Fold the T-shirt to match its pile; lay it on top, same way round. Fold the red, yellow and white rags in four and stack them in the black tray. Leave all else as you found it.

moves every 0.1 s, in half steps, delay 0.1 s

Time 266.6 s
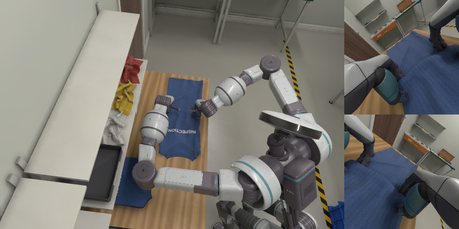C553 R571845508499600500501500600042t521529653i530591654m506592654e666756534 L521845513500600500481500402045t521474653i529409655m506408654e492793376

Rt500491501i500504500 Lm500498500
Rt500492500 Lt500504500
Rt500498500i500499500m500499500 Lt501500500i500500501m500501500
Rt500505500 Lt500496500i500501500m500501500
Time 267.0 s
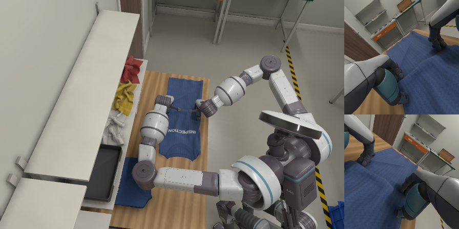C553 R571845508499600500501500600051t521522653i530594654m506593654e666756534 L521845513500600500481500402051t521478653i530407654m506406654e492793377

Rt501510499i500495499m500498499 Lt501491499i500504499m500503500
Rt501515498i500493499m500497499 Lt501486498i500507498m500504499
Rt501516497i500491499m500496499 Lt501486498i500508499m500505499
Rt501514497i500492499m500495500 Lt501488498i500508499m500504499
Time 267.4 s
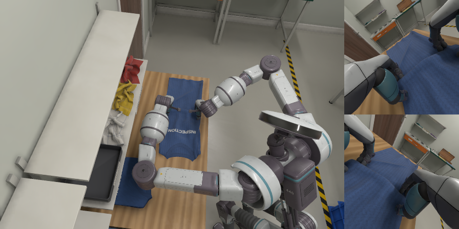C553 R571846508499600500501500600034t522534652i530587654m506590653e666756534 L521846513500600500481500402034t522466652i530413653m506411653e492793376

Rt501510498i500493499m500495500 Lt500491498i500507499m500504500
Rm500496500 Lt500494499m500504500
Rt500500501i500498500 Lt500499500i500502500
Ri500498500m500498501 Li500502501
